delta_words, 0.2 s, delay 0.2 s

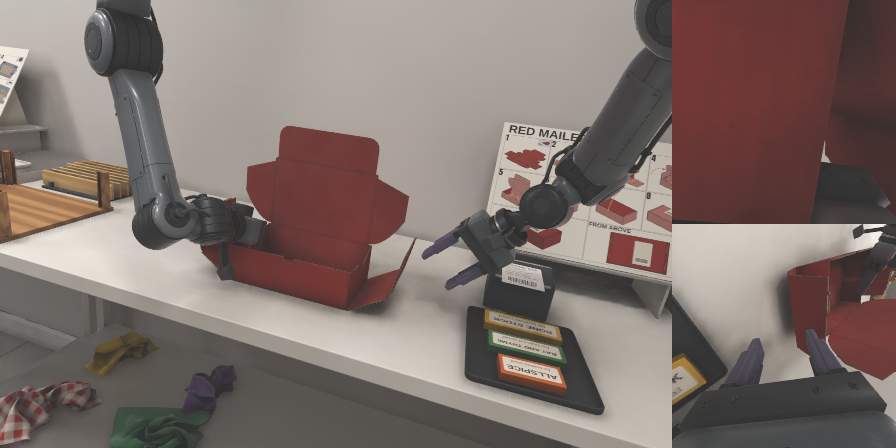R 228 302 744, -61 72 33, -69 -69 22, 60. L -130 327 900, 30 36 88, -95 0 32, 2. Base. Camera 398, 3 31 95, 99 -11 0

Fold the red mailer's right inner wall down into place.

R left 61 down 36 away 21 tipnear 1 ccw 5 tipleft 13 L left 1 down 3 near 3 tipaway 1 close 2 B500500500
